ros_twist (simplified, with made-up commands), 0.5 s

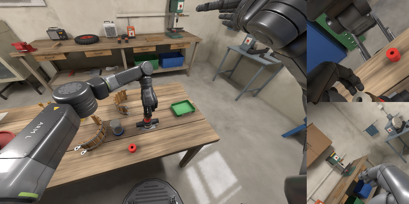R 512 -222 566, 87 48 -10, 49 -87 3, 96, tips 15 -12 123, 21 106 124, 4 106 125, -13 107 122, -28 104 102. L 464 -2 142, -1 -1 -100, 99 15 -1, 35, tips 14 -22 124, 23 -72 126, 6 -72 126, -10 -40 66, -21 -39 59. Base. Head -4 42. Camera 104 -8 585, 70 -6 -72, -8 -100 0

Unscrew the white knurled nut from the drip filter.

right_twist: {linear: {x: -0.001, y: 0.000, z: 0.000}, angular: {x: 0.00, y: 0.00, z: 0.00}}
right_gripper: {position: 0.096}
right_thumb: {thumb_x: 0.000, thumb_y: 0.000, thumb_z: 0.000}
right_index: {index_x: 0.000, index_y: 0.000, index_z: 0.000}
right_middle: {middle_x: 0.000, middle_y: 0.000, middle_z: 0.000}
right_ring: {ring_x: 0.000, ring_y: 0.000, ring_z: 0.000}
right_little: {little_x: 0.000, little_y: 0.000, little_z: 0.000}
left_twist: {linear: {x: -0.001, y: 0.000, z: 0.002}, angular: {x: 0.00, y: 0.00, z: -1.03}}
left_gripper: {position: 0.035}
left_thumb: {thumb_x: 0.000, thumb_y: 0.000, thumb_z: 0.000}
left_index: {index_x: 0.000, index_y: 0.000, index_z: 0.000}
left_middle: {middle_x: 0.000, middle_y: 0.000, middle_z: 0.000}
left_ring: {ring_x: 0.000, ring_y: 0.000, ring_z: 0.000}
left_little: {little_x: 0.000, little_y: 0.000, little_z: 0.000}
cmd_vel: {linear: {x: 0.000, y: 0.000}, angular: {z: 0.000}}
head: {pan: 0.00, tilt: 0.00}
